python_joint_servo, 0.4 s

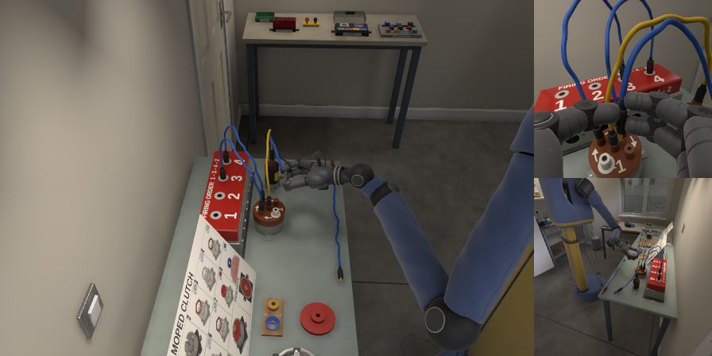R joints 40 0 128 122 -52 -44 82, 181 -892 217, 23 -93 -29, -97 -20 -14, 3, tips 0 -14 157, 15 10 159, -15 12 159. Torso joints 922. Base. Camera 1105 -270 1193, -60 -44 -66, -59 81 -1
arm.servo_j([0.706, -0.007, 2.237, 2.128, -0.916, -0.775, 1.439])
arm.gripper.move(0.003)
arm.move_thumb(0.000, -0.014, 0.157)
arm.move_index(0.015, 0.010, 0.159)
arm.move_middle(-0.015, 0.012, 0.159)
torso.move(0.922)
base.move(0.000, 0.000, 0.000)

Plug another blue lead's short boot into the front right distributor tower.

arm.servo_j([0.446, 0.028, 2.239, 1.904, -1.232, -0.491, 1.528])
arm.gripper.move(0.000)
arm.move_thumb(0.000, 0.006, 0.143)
arm.move_index(0.015, -0.008, 0.149)
arm.move_middle(-0.015, -0.006, 0.149)
